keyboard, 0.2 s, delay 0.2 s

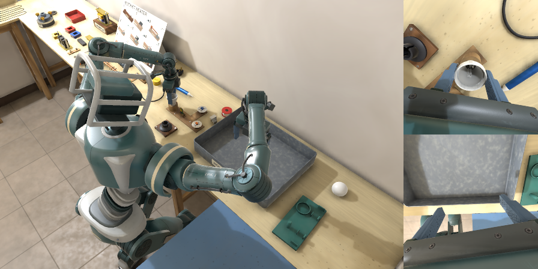R 154 896 780, 0 100 0, 80 0 -60, 110. L -178 1036 1205, -2 100 -6, 21 7 97, 54. Base. Camera 1109, -2 74 68, 100 3 0

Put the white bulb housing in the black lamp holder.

L> a1 r1 s5 i2 x10
